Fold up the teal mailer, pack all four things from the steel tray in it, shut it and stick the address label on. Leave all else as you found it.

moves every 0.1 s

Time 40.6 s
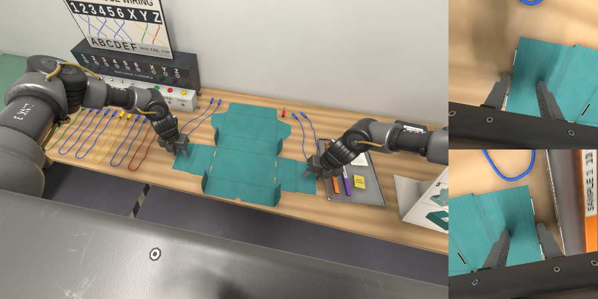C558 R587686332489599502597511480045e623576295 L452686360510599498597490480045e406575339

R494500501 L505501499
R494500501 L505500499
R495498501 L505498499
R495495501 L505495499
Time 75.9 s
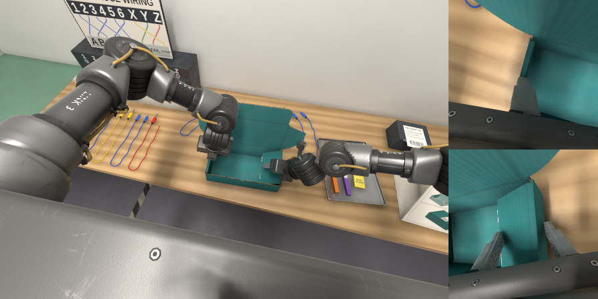C558 R548676339482587547597524494060e620588293 L487668350487595527597517486000e447569345

R506519501493506486500
R506520500489506487469
R504520495487506489500
R502518491486504491490
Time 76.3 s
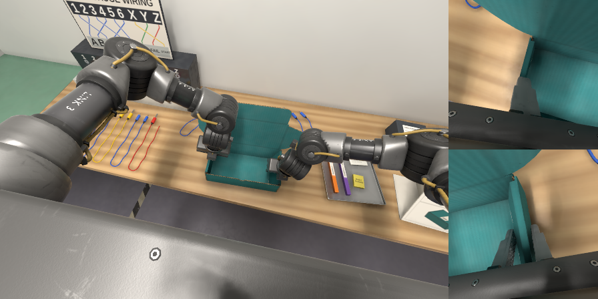C558 R551680339502593536598505482026e607589302 L487668350487595528597518486000e447569346

R504516490489502494490
R506516490493500498490
R506516490495499499490
hold
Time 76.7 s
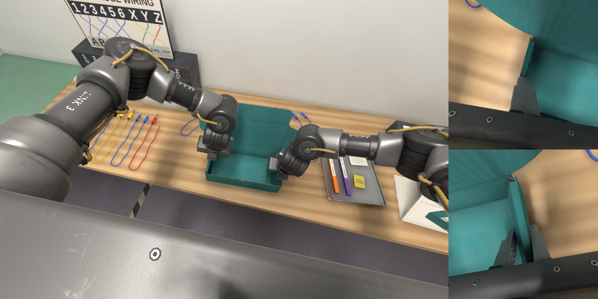C558 R552680338504595532598503481023e605588303 L487668350487595528597517486000e448569346

R505516492496499497490
R504515493496499497490
R504515492496499497490
hold
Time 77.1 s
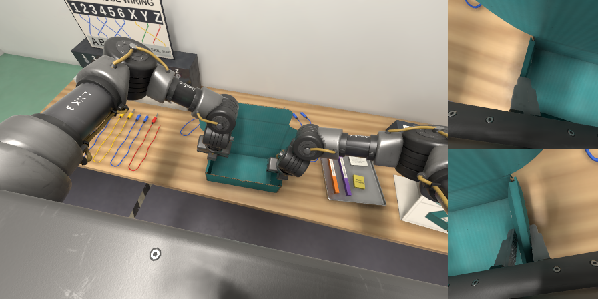C558 R552680338504595532598503481022e605588303 L487668350487595528598517486000e448569345

hold
hold
R505513492
R506511492
R506510493
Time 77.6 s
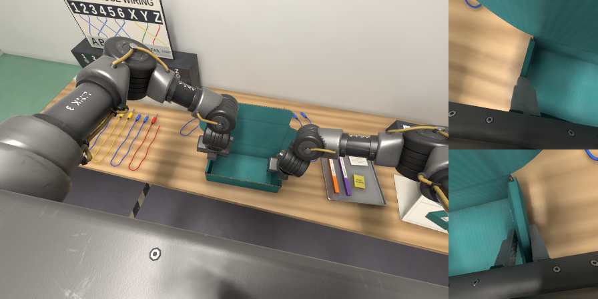C558 R552680337504595532598503480021e606588303 L487668350487595527598517486000e448569345

R506510494
R506510495496499497490
hold
hold
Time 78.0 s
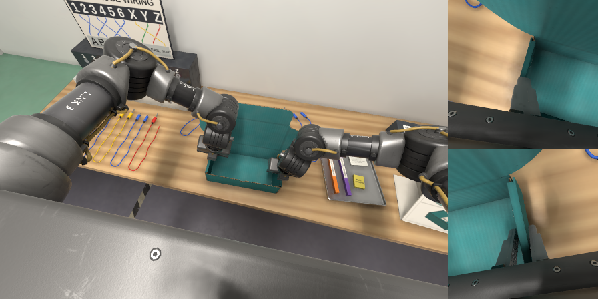C558 R553680337503595532598503480019e606588302 L487668350487595527598517486000e448569345

R505510495497498497491
hold
hold
R504510496497499497500
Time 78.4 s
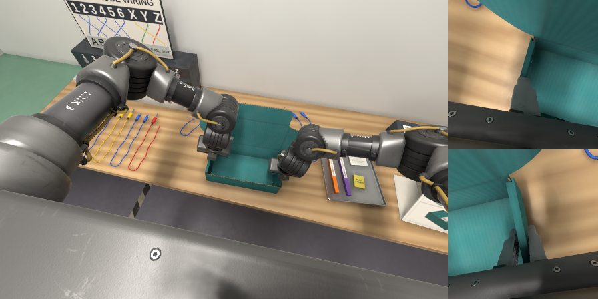C558 R553680337503595531598503481016e606588303 L487668350487595527598517486000e448569345

hold
hold
hold
R503515496
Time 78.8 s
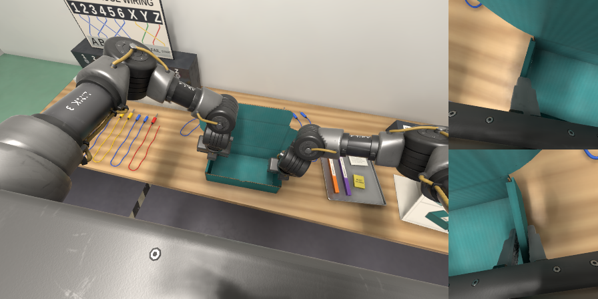C558 R553680337504595531598503481016e606588303 L487668350487595527598517486000e448569345

R502520496
R502521496
hold
hold
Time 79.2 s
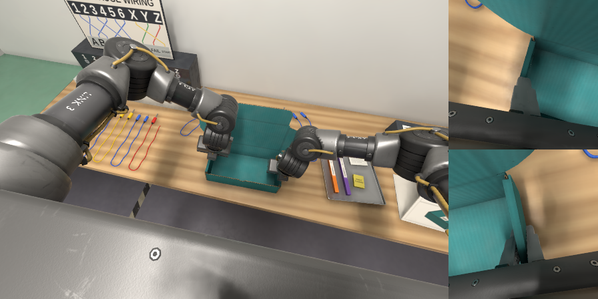C558 R553682337506595531598500480012e605589304 L487668350487595528598517486000e448569346

R500516498497498500496
R500509499
R500507499498499500496 L500508501
hold
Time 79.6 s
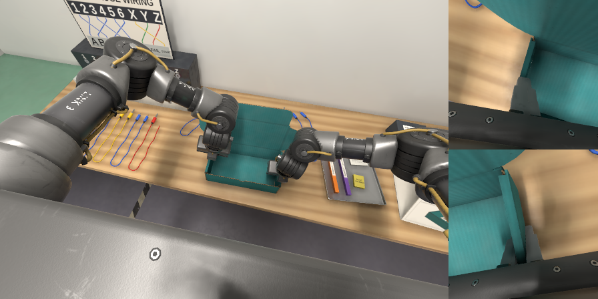C558 R553684336506595530598500481009e604590303 L487668350487595528597517486000e447569346

hold
R501502499
R502499499
R502498499
hold
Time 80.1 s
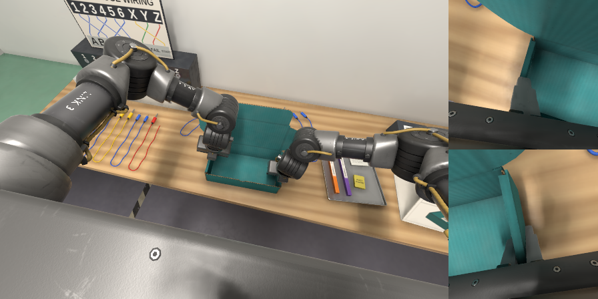C558 R554683336507595530598499481009e604590302 L487667349487595527597517486000e448569345

hold
hold
R500507499
R499513499
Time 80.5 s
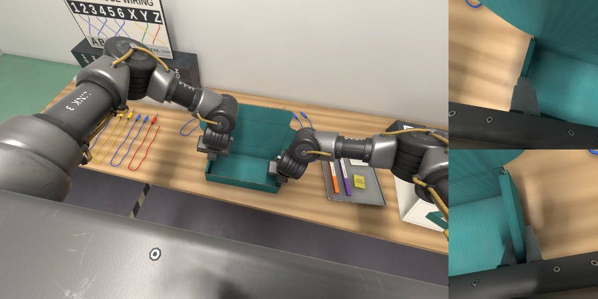C558 R553684336507595530598499481009e604590303 L487668349487595527597517486000e448569345

R499514499
R499516499498499501497
R499516499498499501504
R499514499498499501514
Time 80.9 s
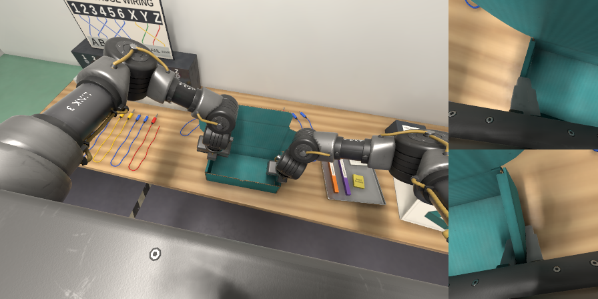C558 R553686336506595529598500480016e603591303 L487668350487595528597517486000e448569346

R499507500 L500508501
R500502503500500500500 L500502503500500500500
hold
hold
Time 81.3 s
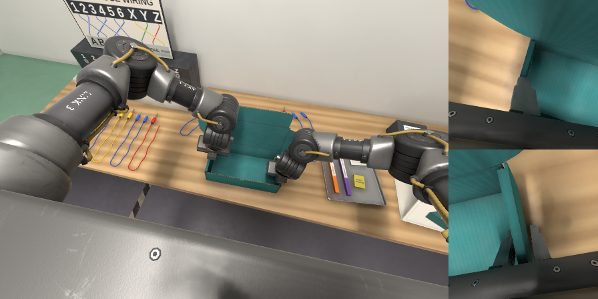C558 R553686335506596529598499480024e603591302 L487667350487595528597518486000e448568345

R501502500500500500493 L500502500
R501502500
hold
R501501500501500500507
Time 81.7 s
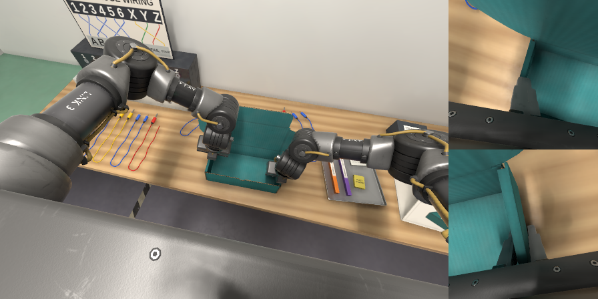C558 R553686335506596528598500480017e603591302 L487667350487595528597518486000e448569345

R502499499501499500500
R503494498
R502478499500499500500
R499462500
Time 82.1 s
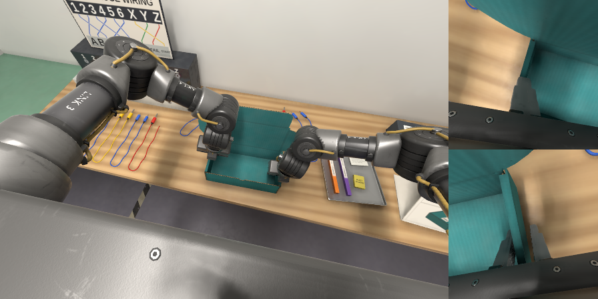C558 R553680335506596529598500482024e604589302 L487667350487595528597518486000e447569345

R499453501e505470511
R499455501499500499476e497459517
R498469504496502494500e477459525
R497487505494503489500e458469527
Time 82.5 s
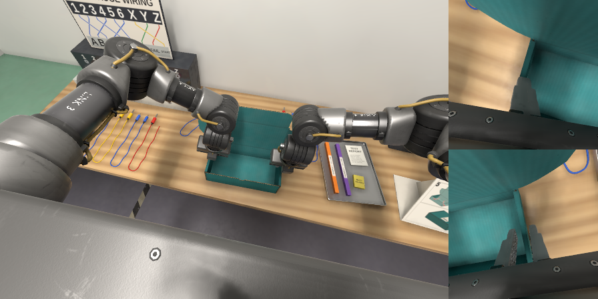C558 R552665336511596526598495480014e602574309 L486668350487595528597518486000e447569345

R496500504494504488500e458484521
R497506503495503491500e467493513
R498511501e479498507
R500512500e489500503
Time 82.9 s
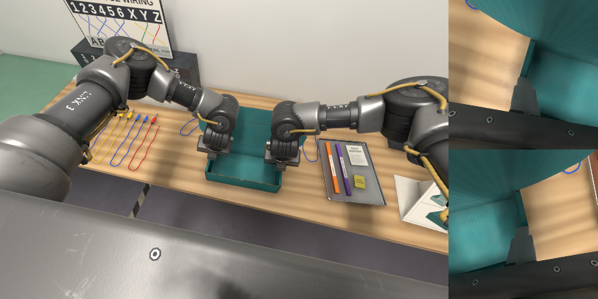C558 R552667336521596520596483478000e589570315 L487667350487595528597518486000e448568345

R501512500
R501512500
R501512500
hold
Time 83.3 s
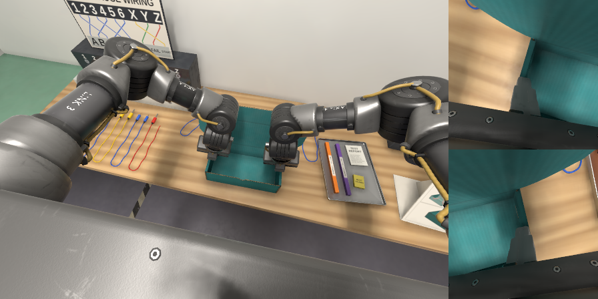C558 R552668337522595521596483478000e588570316 L487668350487595528598517486000e448569345

R501509500
R501507500
hold
hold
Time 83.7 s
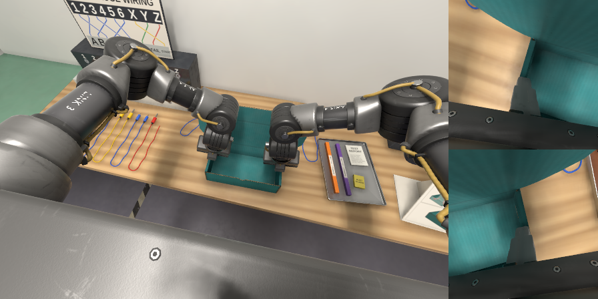C558 R552668337522595521596483478000e588570316 L487667350487595528597517486000e448569345

R503494500500500501510e500486503 L499488501499500499500e498481503
R508482499500500501525e505474503 L495475502500501497510e490469506
R523480498e521476498 L484468503501503492500e462468506
R538487495499500501531e538485490 L472471500500505487520e432477502
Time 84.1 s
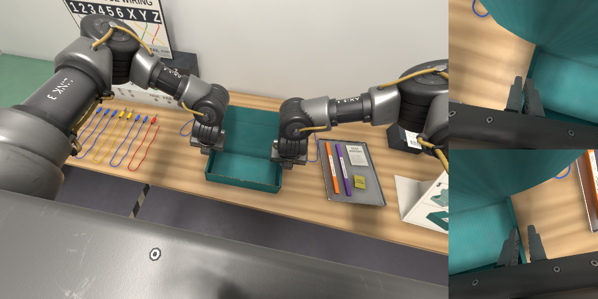C558 R556663336521596521596483478017e591563315 L484659350493596528598512484006e441559346

R548494498497499502500 L465474500500505484500e412484496
R554496504496498503500 L463476502501506483510e405488485
R557497509495498505500 L464477503501506482500e400493473
R558497511494497506500 L467477502501505483500e406498464
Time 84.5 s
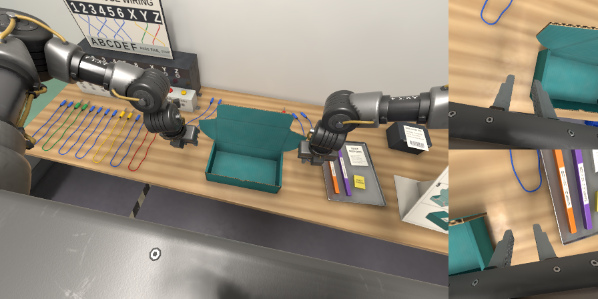C558 R581661337516598515597487481033e612558306 L467648351521594529596486476030e404554341

R558497511494497506500 L478485501501503489500
R557497511494497506500 L491494500
R557498511494497506500 L501500500500501499500
R560498513494497506500
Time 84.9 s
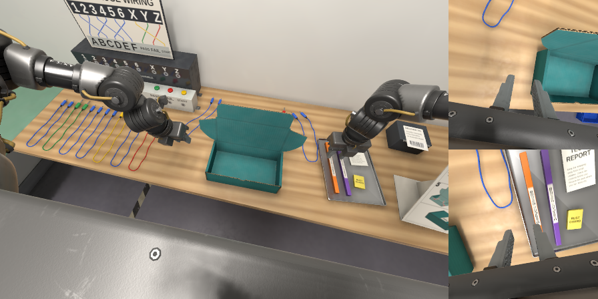C558 R602660342508599507599494486033e627556297 L464645351528592529594480473030e389554335

R557498512494497506500
R553496511495498505500
R533496507497498503500 L498500500
R511498502499499501500
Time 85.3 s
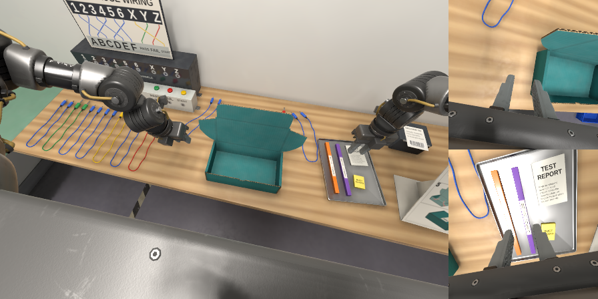C558 R623658346500600500599500490033e629556294 L464645351528592529594480473030e388555334

hold
hold
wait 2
R500500499 L500500499
R500500497 L499500498
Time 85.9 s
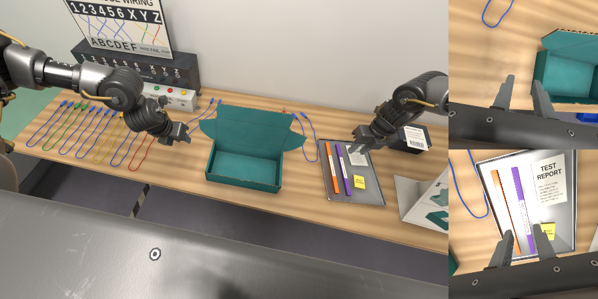C558 R622659345500600500599500490033e629556294 L464645351528592529594480473030e388555334

hold
hold
hold
R501519497
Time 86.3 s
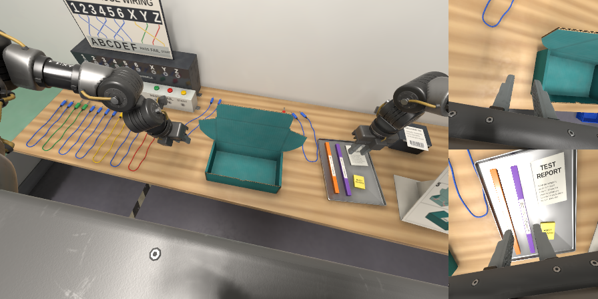C558 R622659345500600501599500490033e630555293 L463645351528592529594480473030e388555334

R501537494500501500500
R501546492
R501543495
R500538496
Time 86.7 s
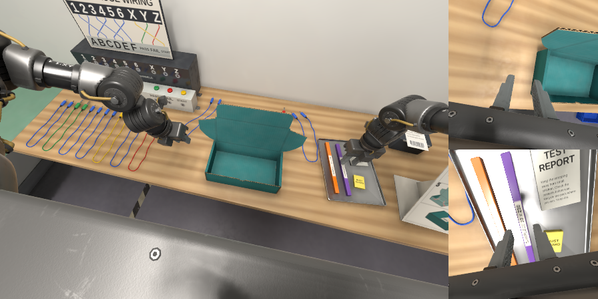C558 R623677342500600500599500489033e627567294 L463645350528592529594480473030e387555334

R500532498
R499523500
R500514500
R500507500
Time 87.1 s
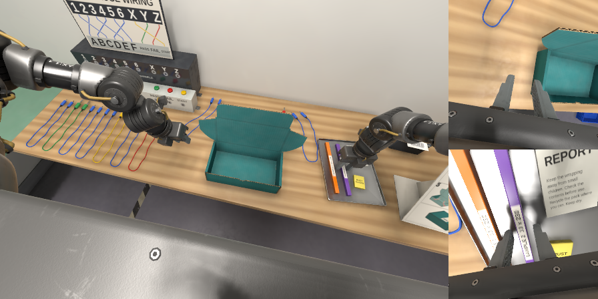C558 R623686342500600500599500489033e623575295 L463646350528592529594480473030e388555334

hold
L500500499
R500499499500500500467
hold
R500500500
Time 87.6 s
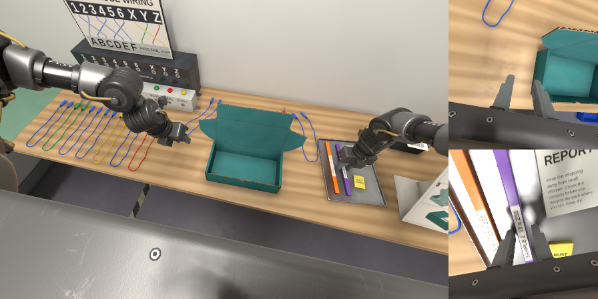C558 R623686342500600500599500489028e623575295 L463646350528592529594480473030e388555334

hold
hold
hold
R500499500
R500491500
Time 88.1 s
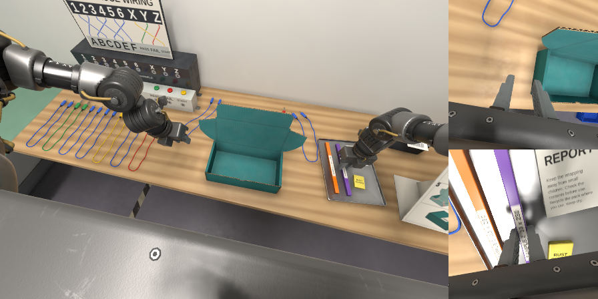C558 R623686342500600500599500489014e623575295 L463646350528592529594480473030e388555334

R500481500e507481500
R500469500e511474499
R500462499
R500473500
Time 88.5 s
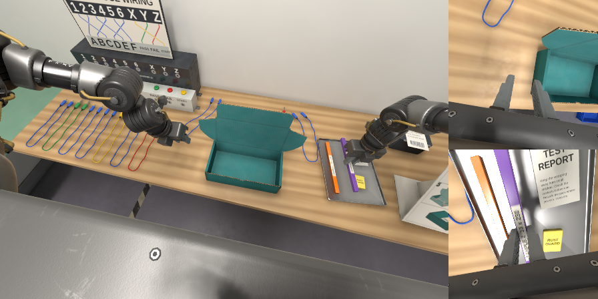C558 R623673342500600501599500489014e628565294 L463645350528592529594480473030e388554334

R499489500
hold
R500500501
R497499497500498500500
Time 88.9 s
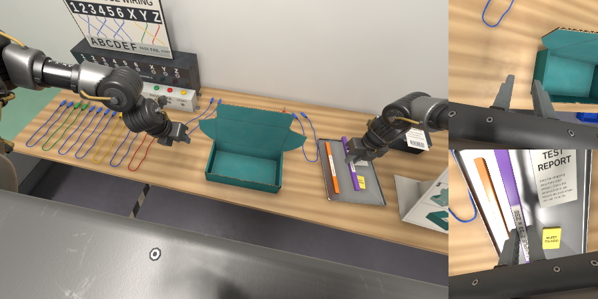C558 R623672342500600500599500489014e628563293 L463645350528592528594480473030e388554334

R478493483500485500500
R458487467500470500500
R446483458500462500500e512486490
R444483457499461500500e506490495
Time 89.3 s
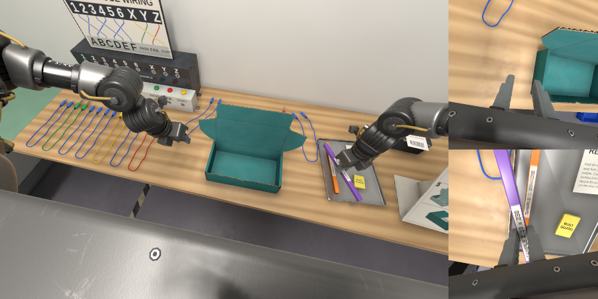C558 R608668331500600501597500524014e632559290 L463645350528592529594480473030e388554334

R445483458499461500500
R445484459499461500500
R443484462499462500500
R440485469499464500500
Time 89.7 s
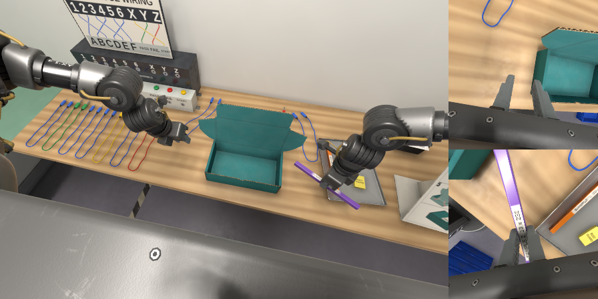C558 R585661315501600501570499572014e629555293 L463645350528592529594480473030e387554334

R437489489499472501500
R435493510499479500500e446498540
R434495525500485500500e439496539
R436496530500488500500e437497533
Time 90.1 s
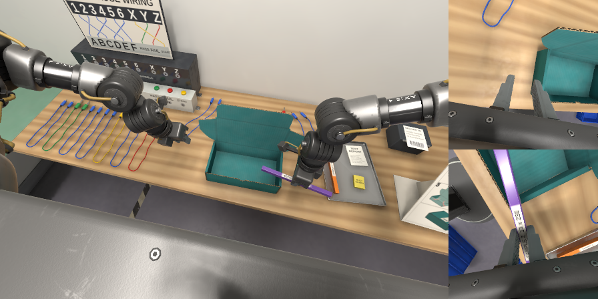C558 R556658318500600500540500592014e609554309 L463646350528592528594480473030e388555334

R436496532500490501500
R437496532500490501500
R438497531501490500500
R440500530501491500500
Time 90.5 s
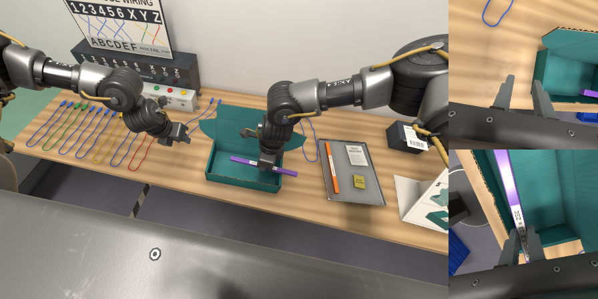C558 R530656331500600500527500596014e583554319 L463645350528592529594480473030e388555334

R454513526501493500500
R471528520501495501500
R489540513
R499544509
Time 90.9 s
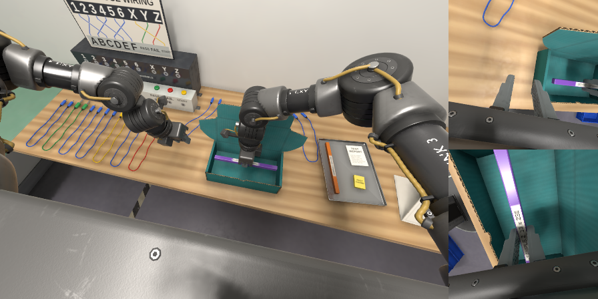C558 R519669339500600500521500598014e566563320 L464645350528592529594480473030e388554334

R503545507
R504544506e490538493
R502534503e494531493
R502521501500500499510
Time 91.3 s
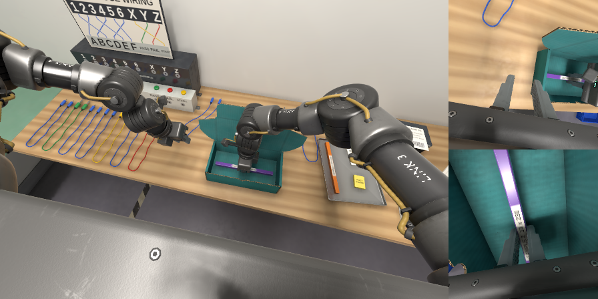C558 R519684341500600500521500598014e562576317 L463645350528592529594480473030e388554334

R503509500
R502503499
hold
hold
hold
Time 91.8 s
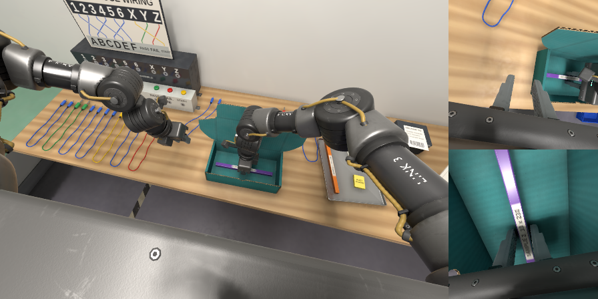C558 R519686341500600500521500598024e561578316 L463645350528592529594480473030e388554334

hold
hold
R501499500
hold
hold
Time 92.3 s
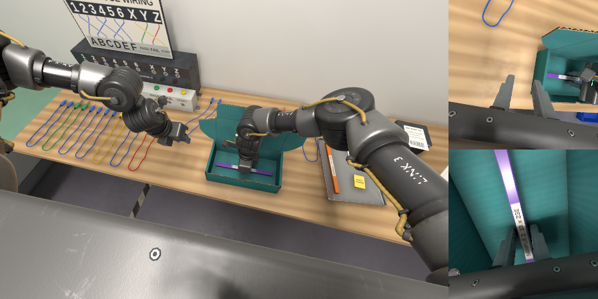C558 R520686341500600500521500598024e561578317 L463645350528592529594480473030e388554334

hold
R500476500
R501452500
R502440500
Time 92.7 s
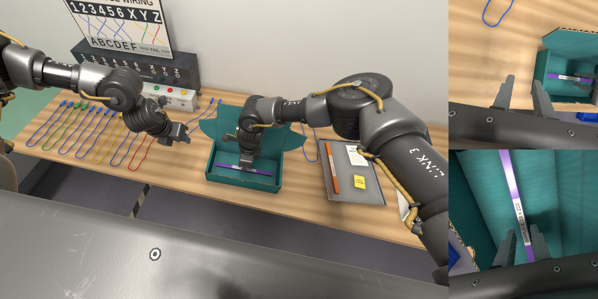C558 R520673341500600500521500598024e564571318 L463645350528592528594480473030e388554334

R506444496500502500500
R524459488500507500500
R544478480499512500505
R556492474499515500500
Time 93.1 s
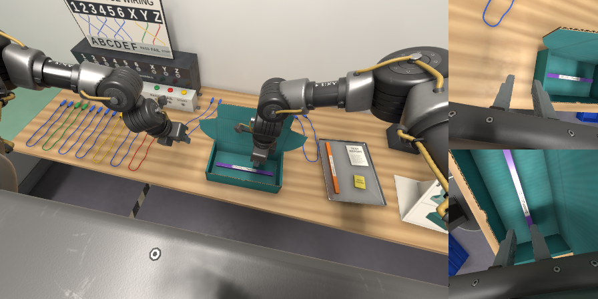C558 R532659335500600500532499595029e579559319 L464645350528592528594480473030e388554334

R559497473499516500504
R559499472500516500500
R558500473500516500500
R558500476499517500500
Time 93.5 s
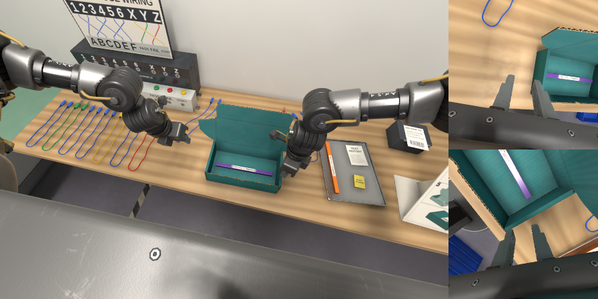C558 R556658324500600501553499585028e604559311 L463645350528592529594480473030e388554334

R560500483499520500500e554495470
R560500500500525500500
R558500517500530500500
R556499529499533500500
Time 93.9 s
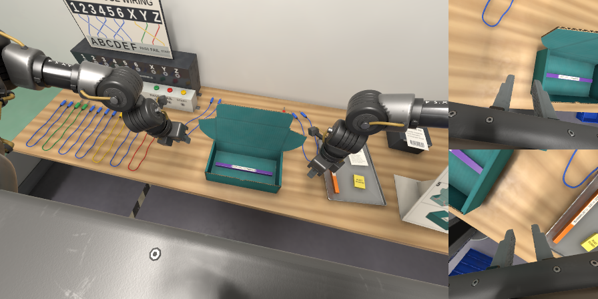C558 R577658324500600500577500564028e623557299 L463645350528592529594480473030e387554334

R553499535500534500500
R550499536500534499500
R551500536500534499500
R552499537500534500500
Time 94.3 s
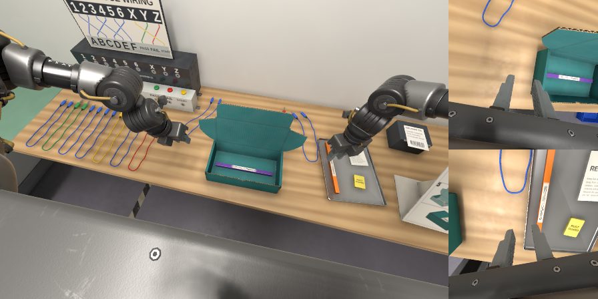C558 R602658341500600500599500513028e628558295 L463645350528592529594480473030e388554334

R549499535501532500500
R531500522501520499500
R512500508500508499500
hold
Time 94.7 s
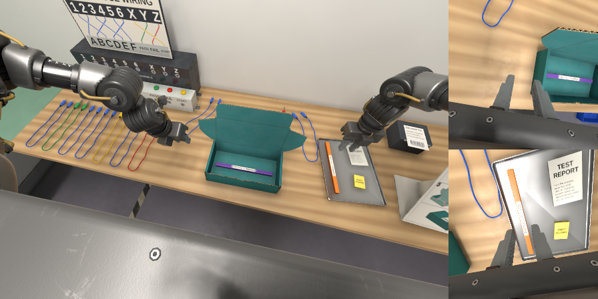C558 R613658348500600500599500488028e626560296 L463645350528592529594480473030e388554334

hold
hold
hold
R499501501
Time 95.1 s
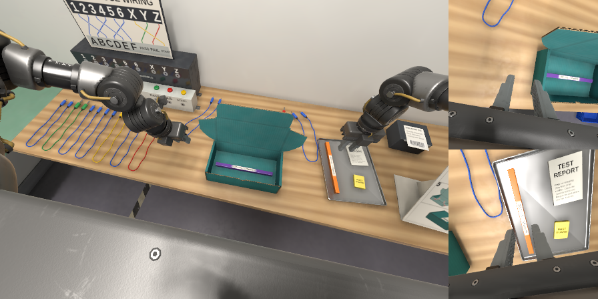C558 R613658348500600500599500488028e626559296 L463645350528592529594480473030e388554334

hold
hold
hold
hold
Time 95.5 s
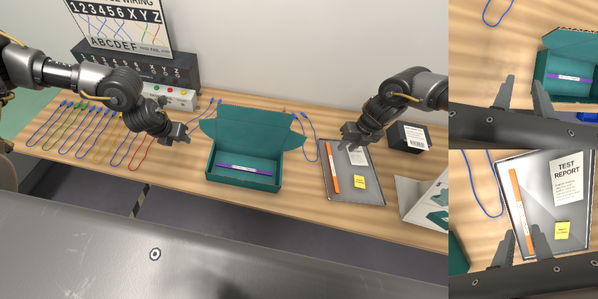C558 R613658348500600500599500489028e626560296 L463645350528592529594480473030e388554334

R500519496
R499537492
R499546489
R500542492
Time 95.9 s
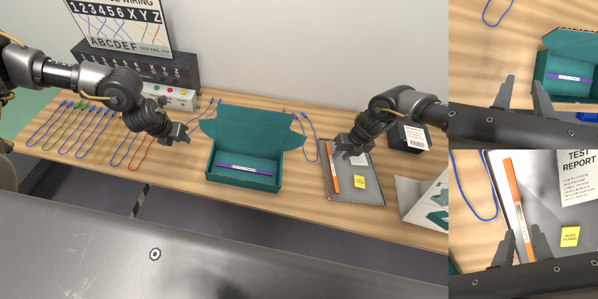C558 R612670346500600500599500489028e625567296 L463645350528592529594480473030e388554334

R500538494
R499532497
R499523499
R500515500
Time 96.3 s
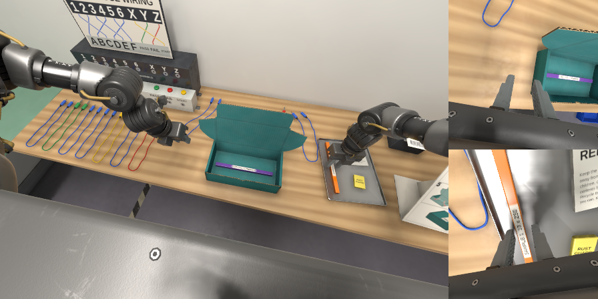C558 R612684344500600500599500489028e621577296 L463645350528592529594480473030e388554334

R500507501
hold
hold
R500499500500501500472
